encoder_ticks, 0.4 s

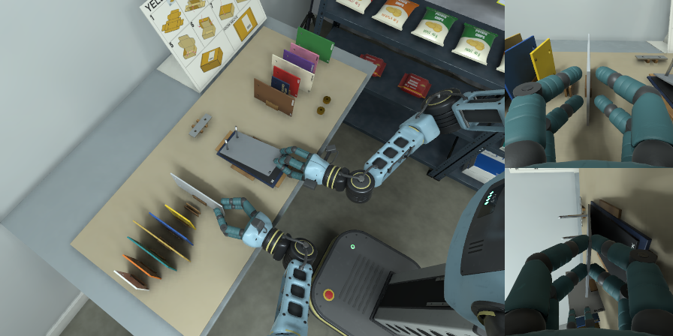R joints 32 25 -80 103 -41 -71 -89, 524 -31 909, 97 5 -24, -24 0 -97, 0, tips 19 -5 130, 19 8 130, -19 5 130, -19 -7 130. L joints 64 45 -114 104 -38 -73 -146, 572 181 921, 100 -1 -9, -1 -100 0, 13, tips 19 15 131, 19 -15 131, -19 -14 131, -19 15 131. Torso joints 737. Base. Camera 386 323 1674, 23 -34 -91, -84 -54 -1
2417,2337,1142,3221,1586,1235,1037,0,19,-5,130,19,8,130,-19,5,130,-19,-7,130,2779,2556,752,3227,1611,1222,385,13,19,15,131,19,-15,131,-19,-14,131,-19,15,131,737,0,0,2048

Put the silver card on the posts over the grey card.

2419,2329,1155,3224,1633,1223,1010,0,19,7,123,19,-13,118,-19,-14,118,-19,12,119,2777,2556,751,3225,1609,1221,387,3,19,9,131,19,-10,131,-19,-10,131,-19,9,131,737,0,0,2048
